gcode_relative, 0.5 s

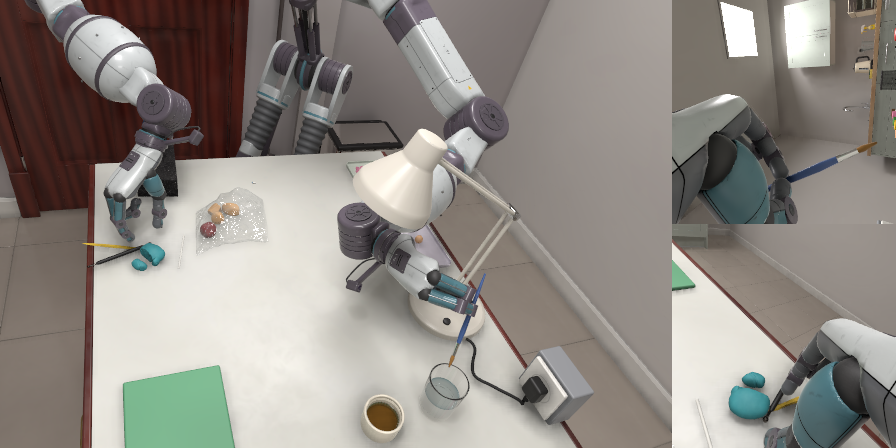R 735 81 49, 6 23 -97, 96 -26 0, 26, tips 22 25 153, 22 90 154, 8 54 93. L 687 747 206, -16 97 -19, -75 -24 -62, 0, tips 24 -46 133, 28 -66 135, 9 -55 81. Camera 1312 677 808, -72 -23 -65, -44 88 17

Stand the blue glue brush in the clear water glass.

T1 G91 G1 X0.1 Y-0.3 Z0.0 A0.0 B0.0 C0.0 S26.0
T2 G91 G1 X7.5 Y12.8 Z-20.9 A-5.3 B3.0 C5.4 S0.2
